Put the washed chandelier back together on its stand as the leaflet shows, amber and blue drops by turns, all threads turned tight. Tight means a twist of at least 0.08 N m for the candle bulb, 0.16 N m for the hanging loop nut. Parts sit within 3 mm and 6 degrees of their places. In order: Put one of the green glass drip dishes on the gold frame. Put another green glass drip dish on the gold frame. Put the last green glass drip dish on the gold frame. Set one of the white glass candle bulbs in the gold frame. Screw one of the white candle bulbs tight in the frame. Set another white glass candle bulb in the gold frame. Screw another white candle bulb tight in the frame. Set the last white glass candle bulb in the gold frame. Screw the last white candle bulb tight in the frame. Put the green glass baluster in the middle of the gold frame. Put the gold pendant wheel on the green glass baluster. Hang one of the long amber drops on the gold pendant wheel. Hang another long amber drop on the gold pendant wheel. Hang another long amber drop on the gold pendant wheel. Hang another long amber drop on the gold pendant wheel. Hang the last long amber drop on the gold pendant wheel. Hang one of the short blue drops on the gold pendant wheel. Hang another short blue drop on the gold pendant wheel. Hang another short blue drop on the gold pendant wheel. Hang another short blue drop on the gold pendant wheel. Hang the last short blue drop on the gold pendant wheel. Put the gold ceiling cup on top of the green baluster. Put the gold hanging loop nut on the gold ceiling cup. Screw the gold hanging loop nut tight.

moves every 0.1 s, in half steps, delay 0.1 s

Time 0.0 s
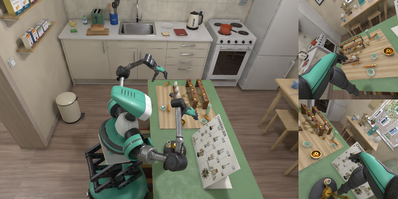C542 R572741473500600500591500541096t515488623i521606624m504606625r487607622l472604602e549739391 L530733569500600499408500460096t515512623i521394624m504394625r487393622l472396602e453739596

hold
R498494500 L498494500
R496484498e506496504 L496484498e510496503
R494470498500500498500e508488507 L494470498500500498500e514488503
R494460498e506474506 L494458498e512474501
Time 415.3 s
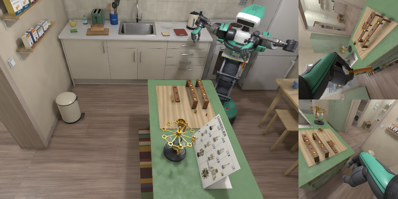C542 R625721719515597478417500444016t515525625i515568625m506544574r490540566l479538559e650711820 L715712626517577439596500527003t516467624i517445626m507455563r490457556l478458551e812688647

B474465560
B477467556
B479470551
B481473545
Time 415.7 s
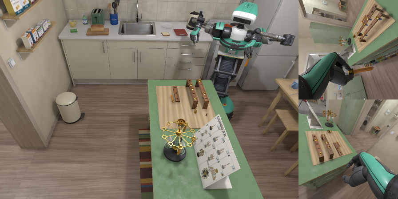C542 R623721713518596481428500431016t515525625i515568625m506544574r490540566l479538559e631711818 L728711637527577443590500543003t516467624i517445626m507455563r490457556l478458551e820688675

B482477539
B485481533
B489485526
B492489519
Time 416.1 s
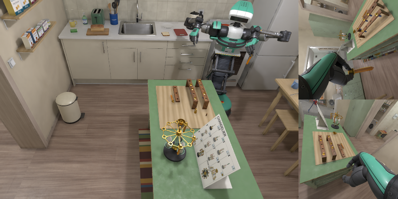C542 R622721710520596483436500424016t515525625i515568625m506544574r490540566l479538559e618711814 L734712645533577446585500552003t516467624i517445626m507455563r490457556l478458551e822688694

B495493512
B497497506
B500497501
B501494500
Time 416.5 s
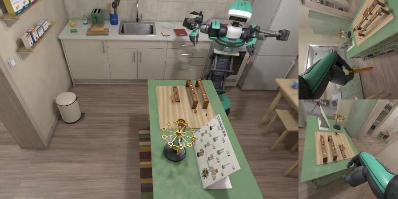C542 R622721708521597484438500422016t515525625i515568625m506544574r490540566l479538559e613711812 L736712647535577447584500555003t516467624i517445626m507455563r490457556l478458551e822688700

B502489500
B503485500
B504480499
B504475500
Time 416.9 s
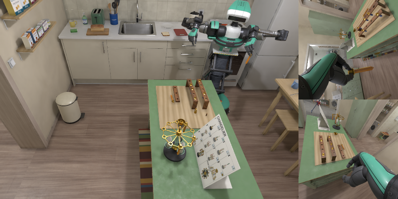C542 R617721708520597484438500422016t515525625i515568625m506544574r490540566l479538559e607711812 L730712646535577447584500555003t516467624i517445626m507455563r490457556l478458551e816688700

B505470500
B506466500
B507462500
B507458500
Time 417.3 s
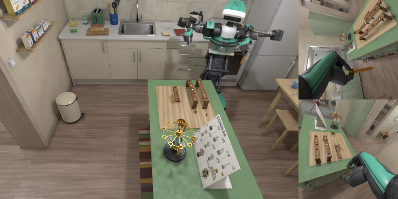C542 R603721708520597484438500422016t515525625i515568625m506544574r490540566l479538559e594711812 L717712646535577447584500555003t516467624i517445626m507455563r490457556l478458551e802688700

B508454500
B508450500
B509447500
B509444500
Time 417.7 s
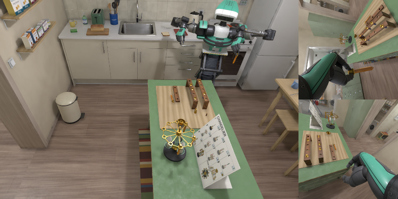C542 R583721708520597484438500422016t515525625i515568625m506544574r490540566l479538559e574711812 L697712646535577447584500555003t516467624i517445626m507455563r490457556l478458551e782688700

B510441500
B511438500
B511436499
B511434500
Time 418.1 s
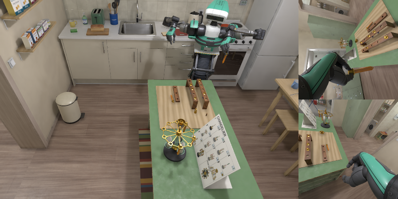C542 R558721707521597484438500422016t515525625i515568625m506544574r490540566l479538559e549711811 L671712645535577447584500554003t516467624i517445626m507455563r490457556l478458551e757688699

B511432500
B512431500
B512430500
B512430500
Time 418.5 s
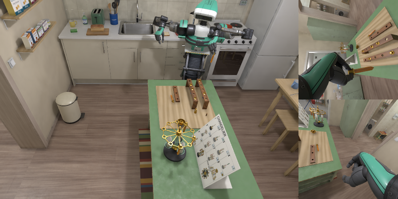C542 R529721707521597484438500422016t515525625i515568625m506544574r490540566l479538559e520711811 L643712645535577447584500555003t516467624i517445626m507455563r490457556l478458551e729688699

B512429500
B512429500
B513428500
B512429500
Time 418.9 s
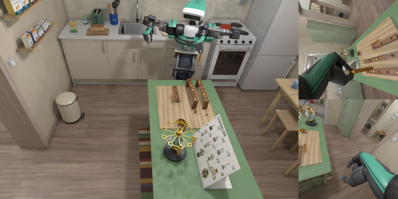C542 R500721707521597484438500422016t515525625i515568625m506544574r490540566l479538559e491711810 L614712645535577447584500555003t516467624i517445626m507455563r490457556l478458551e700688698

B512430500
B511432500
B512433499
B511435500
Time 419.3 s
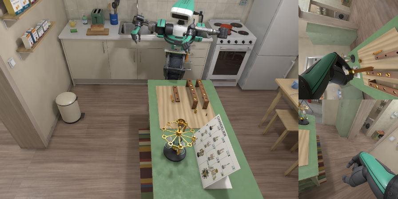C542 R471721706521596484438500422016t515525625i515568625m506544574r490540566l479538559e463711810 L585712644535577447584500554003t516467624i517445626m507455563r490457556l478458551e671688698

B511437500
B510439500
B510442500
B509445500
